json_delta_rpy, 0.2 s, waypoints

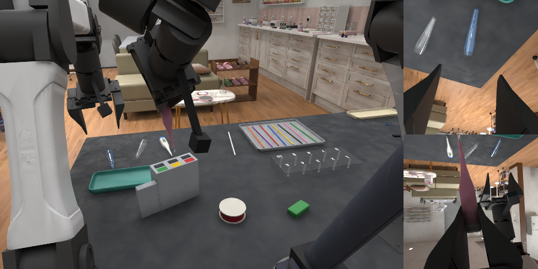R 279 127 211, 81 16 -56, -29 95 -14, 18. L 483 264 105, 31 1 -95, -9 100 -2, 75. Camera -164 184 367, 87 -24 -43, -28 -96 -3

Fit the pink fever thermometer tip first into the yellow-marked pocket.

{"right": {"position": {"x": 2.0, "y": -5.3, "z": -0.3}, "rotation": {"roll": 4.6, "pitch": 1.7, "yaw": -0.8}, "grip": 0.19}, "left": {"position": {"x": 0.0, "y": 0.0, "z": -0.1}, "rotation": {"roll": 0.0, "pitch": -0.1, "yaw": -0.1}}}
